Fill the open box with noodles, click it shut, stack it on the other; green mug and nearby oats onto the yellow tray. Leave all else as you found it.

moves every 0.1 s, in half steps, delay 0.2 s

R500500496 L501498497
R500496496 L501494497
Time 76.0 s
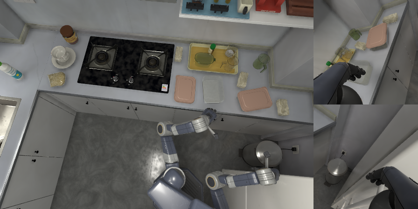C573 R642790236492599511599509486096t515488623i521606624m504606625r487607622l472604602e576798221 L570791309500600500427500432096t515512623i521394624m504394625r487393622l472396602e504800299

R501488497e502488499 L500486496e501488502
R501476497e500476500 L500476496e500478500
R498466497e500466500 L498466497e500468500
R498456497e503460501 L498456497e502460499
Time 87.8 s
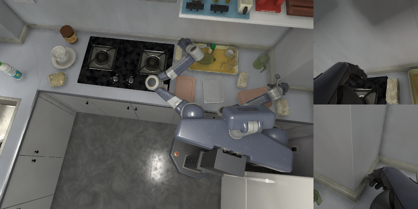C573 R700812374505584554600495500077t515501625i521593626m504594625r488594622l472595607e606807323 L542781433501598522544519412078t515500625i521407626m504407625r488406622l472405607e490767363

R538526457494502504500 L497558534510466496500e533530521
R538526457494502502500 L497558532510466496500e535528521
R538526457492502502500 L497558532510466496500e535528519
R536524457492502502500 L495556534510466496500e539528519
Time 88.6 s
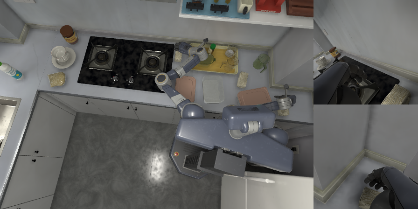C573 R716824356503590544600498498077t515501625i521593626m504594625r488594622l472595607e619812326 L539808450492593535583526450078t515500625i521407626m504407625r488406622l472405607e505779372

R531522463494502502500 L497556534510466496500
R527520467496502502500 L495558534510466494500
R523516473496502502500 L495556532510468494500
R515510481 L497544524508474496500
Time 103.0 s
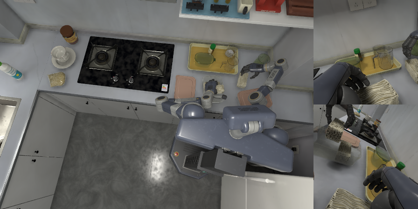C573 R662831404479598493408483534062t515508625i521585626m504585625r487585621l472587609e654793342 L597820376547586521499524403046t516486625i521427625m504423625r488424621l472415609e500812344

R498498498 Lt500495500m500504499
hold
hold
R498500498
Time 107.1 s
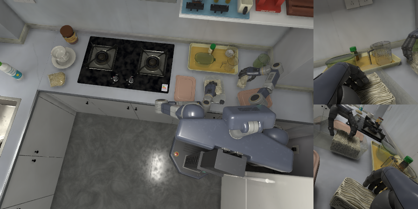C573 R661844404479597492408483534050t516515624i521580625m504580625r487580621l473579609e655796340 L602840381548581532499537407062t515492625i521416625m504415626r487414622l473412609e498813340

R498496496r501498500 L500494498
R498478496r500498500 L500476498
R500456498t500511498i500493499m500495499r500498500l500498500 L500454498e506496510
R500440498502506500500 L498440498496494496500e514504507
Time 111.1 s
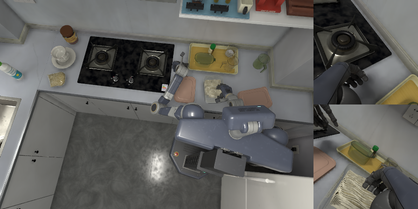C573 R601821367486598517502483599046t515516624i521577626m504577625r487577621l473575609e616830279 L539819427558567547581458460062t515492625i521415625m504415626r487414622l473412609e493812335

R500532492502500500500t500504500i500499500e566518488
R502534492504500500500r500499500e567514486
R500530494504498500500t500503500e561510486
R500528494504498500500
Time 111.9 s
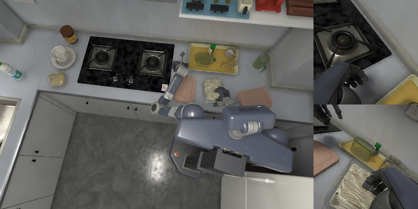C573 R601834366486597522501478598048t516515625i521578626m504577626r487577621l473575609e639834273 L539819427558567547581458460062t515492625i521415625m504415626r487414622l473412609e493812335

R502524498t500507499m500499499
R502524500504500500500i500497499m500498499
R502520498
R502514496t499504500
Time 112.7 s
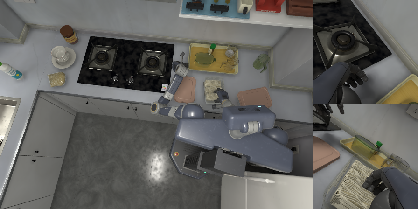C573 R601840367486596525501475597046t516517625i521578625m504577625r487577621l473575609e647834270 L539819427558567547581458460062t515492625i521415625m504415626r487414622l473412609e493812335

Rt500500499i500501500m500500501r500501500
Rt500498500i500502500m500502500r500502500l500502500
R500500498t500497500i500503500m500503500r500503500l500503500
Rt500495500i500504500m500504499r500504500l500505500
Rt500491500i500506500m500506500r500507500l500511500
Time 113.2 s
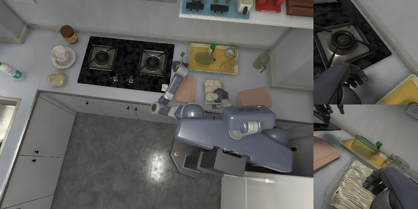C573 R601840367486596525501475597048t516516625i521580625m504579626r487578621l473576609e647834270 L539819427558567547581458460062t515492625i521415625m504415626r487414622l473412609e493812335

Rt499491500i500504500l500508501
Rt499492499l500504500
Rl500502500
Rt499496499
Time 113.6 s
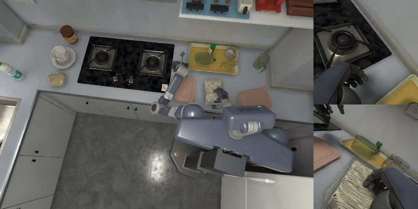C573 R600840367486596525501475597061t516509625i521585625m504585626r487585621l473586609e647834270 L539819427558567547581458460062t515492625i521415625m504415626r487414622l473412609e493812335

R502486496
R502464498t499499500
R502444498500504504500t499501500
R502436498500510510500t500503500
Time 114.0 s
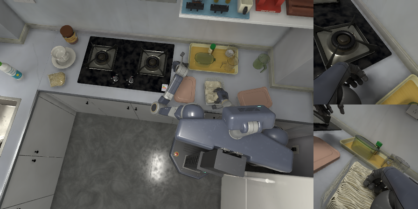C573 R600838367486596525501475597066t515504624i521585625m504585626r487586621l473588609e645834271 L539819427558567547581458460062t515492625i521415625m504415626r487414622l473412609e493812335

R500444502499516514500t501503500
R498456508497520518500
R491470520497524522500t500502501
R485484533497526522500
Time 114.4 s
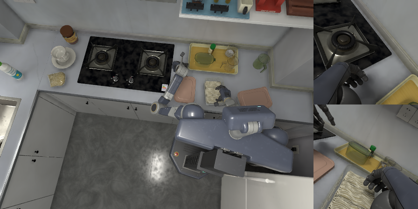C573 R600826367480594526512476596063t515507624i521585625m504585626r487586621l473588609e633834275 L539819427558567547581458460062t515492625i521415625m504415626r487414622l473412609e493812335

R478492543497526524500t500501500
R474494547497526524500
R472496549497528524500
R472494547499528526500
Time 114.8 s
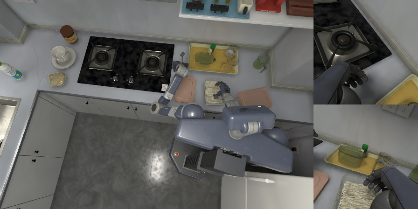C573 R595822377468590529537484592062t515509624i521585625m504585626r487586621l473588609e620831281 L539819427558567547581458460062t515492625i521415625m504415626r487414622l473412609e493812335

R474494547499528526500
R476496547497528526500
R474496547497528526500
R472496547497526524500
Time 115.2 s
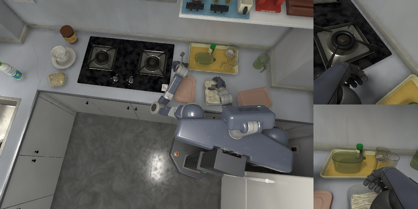C573 R589821387459584534556493583062t515508624i521585625m504585626r487586621l473588609e608826286 L539819427558567547581458460062t515492625i521415625m504415626r487414622l473412609e493812335

R474496547497526524500
R474494547499528526500
R474494547499528526500
R474494547497528524500
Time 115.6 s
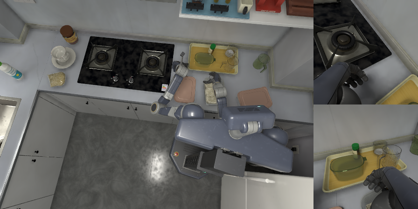C573 R582820400450576543573510568062t515508624i521585625m504585626r487586621l473588609e598820292 L539819427558567547581458460062t515492625i521415625m504415626r487414622l473412609e493812335

R472496547497528524500
R472496547497528526500
R472494547497528526500
R474494545497528524500
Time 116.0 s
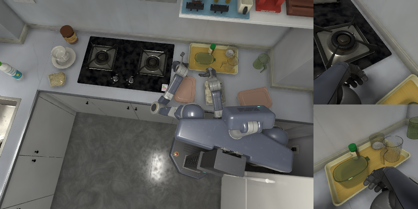C573 R576819410447568551582524553062t515508624i521585625m504585626r487586621l473588609e591811300 L539819427558567547581458460062t515492625i521415625m504415626r487414622l473412609e493812335

R477496539499524522500
R483496531499518518500
R489496518500512512500
R496496506
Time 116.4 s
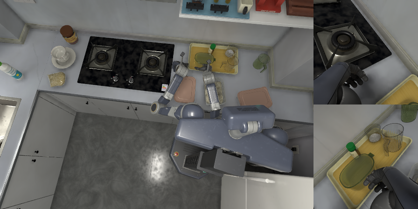C573 R570818421447560560585539536062t515508624i521585625m504585626r487586621l473588609e587803307 L539819427558567547581458460062t515492625i521415625m504415626r487414622l473412609e493812335

Re494492500
R502498496
hold
hold
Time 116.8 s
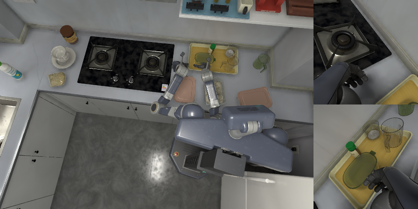C573 R569818423447558562584542533062t515508624i521585625m504585626r487586621l473588609e586801308 L539819426558567547581458460062t515492625i521415625m504415626r487414622l473412609e493812335

B496500499
B485501498
B470501495
B457501492
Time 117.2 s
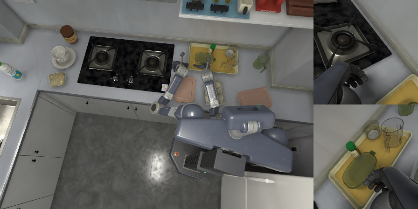C573 R569818422447558561584543533062t515508624i521585625m504585626r487586621l473588609e585801305 L539819426558567547581458460062t515492625i521415625m504415626r487414622l473412609e493812333

B448501491
B444502491
B445502491
B451502491
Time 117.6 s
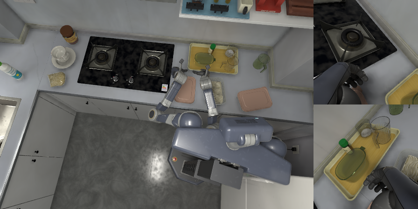C573 R565818402448558563585542531062t515508624i521585625m504585626r487586621l473588609e579802284 L535818407559567546580458458062t515492625i521415625m504415626r487414622l473412609e487812314

B462501493
B476501496
B491500498
hold
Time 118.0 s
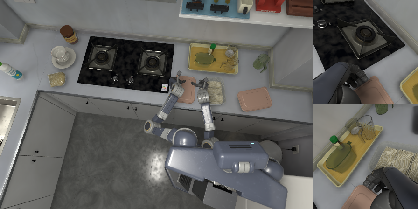C573 R562817383450558564586542529062t515508624i521585625m504585626r487586621l473588609e574801269 L531818389560567544579458456062t515492625i521415625m504415626r487414622l473412609e482812300

hold
hold
hold
hold
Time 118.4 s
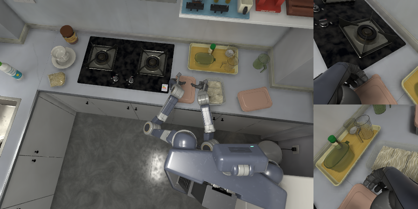C573 R563819385450558564586543528062t515508624i521585625m504585626r487586621l473588609e574801269 L533819391560567544579458456062t515492625i521415625m504415626r487414622l473412609e482812301

hold
hold
hold
hold
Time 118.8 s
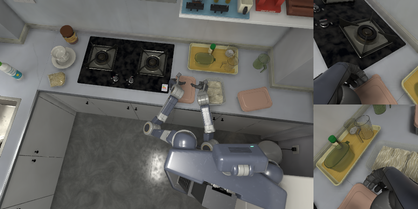C573 R562818384450558564586542529062t515508624i521585625m504585626r487586621l473588609e574801268 L532819389560567544579458456062t515492625i521415625m504415626r487414622l473412609e482812300

R500516498498500500500 L498514498498502498500
R500532500496500500500 L496532498
R502542504494500502500 L494542500498502498500
R502546504492500502500 L494544502496502498500
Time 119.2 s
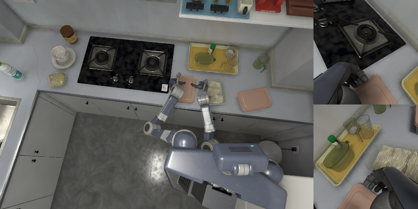C573 R562821384450559563586543528062t515508624i521585625m504585626r487586621l473588609e574802269 L532821390561567543578457455062t515492625i521415625m504415626r487414622l473412609e483814298

R502548504492500502500 L496544504496504496500e502510484
R500546504494500502500 L494546502496504496500e502508484
R502544504494500500500 L494544500496502498500e506510486
R502544502494500500500 L498542500496502498500e508510488
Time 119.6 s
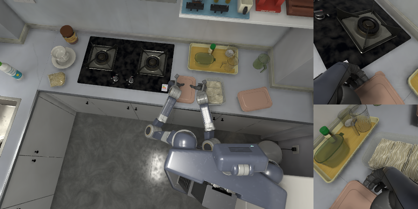C573 R562831386449562560585546525062t515508624i521585625m504585626r487586621l473588609e576803271 L531832391563566539576454455062t515492625i521415625m504415626r487414622l473412609e484816294

R500542500 L500540500e510510488
R500538498 L502536498e510512486
R496528498 L506526496e508510490
R492518498 L510516496
